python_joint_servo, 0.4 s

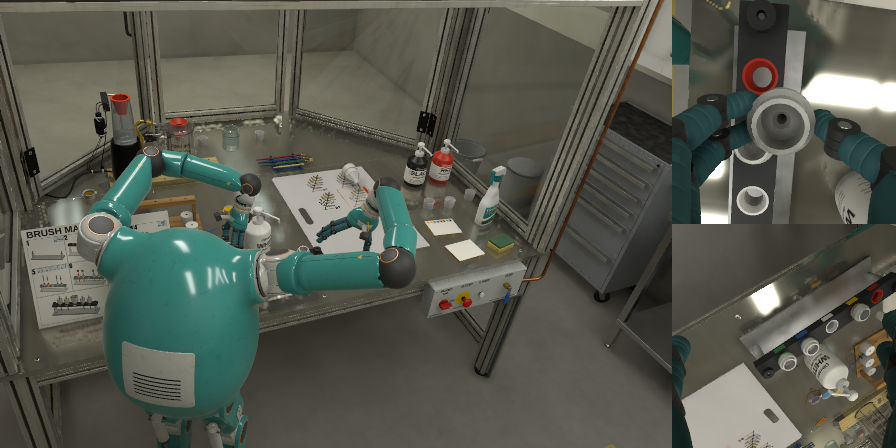R joints 74 132 -58 121 143 -83 -90, 244 -380 343, 4 41 -91, -20 90 39, 126, tips 0 -75 146, 12 74 147, -12 74 147. L joints 105 26 -82 96 -70 95 126, 327 -10 188, -19 25 -95, 81 58 -1, 34, tips 0 25 144, 12 -26 146, -12 -26 146. Torso joints 487. Base. Camera -1041 -424 1334, 81 5 -58, 13 -99 11
right.servo_j([1.290, 2.296, -1.019, 2.114, 2.499, -1.452, -1.565])
right.gripper.move(0.126)
right.move_thumb(0.000, -0.075, 0.146)
right.move_index(0.012, 0.074, 0.147)
right.move_middle(-0.012, 0.074, 0.147)
left.servo_j([1.826, 0.446, -1.434, 1.667, -1.226, 1.665, 2.193])
left.gripper.move(0.034)
left.move_thumb(0.000, 0.025, 0.144)
left.move_index(0.012, -0.026, 0.146)
left.move_middle(-0.012, -0.026, 0.146)
torso.move(0.487)
base.move(0.000, 0.000, 0.000)

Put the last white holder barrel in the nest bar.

right.servo_j([1.289, 2.295, -1.019, 2.115, 2.499, -1.451, -1.564])
left.servo_j([1.819, 0.466, -1.439, 1.721, -1.233, 1.632, 2.222])
left.gripper.move(0.019)
left.move_thumb(0.000, -0.002, 0.133)
left.move_index(0.012, -0.003, 0.138)
left.move_middle(-0.012, -0.003, 0.138)
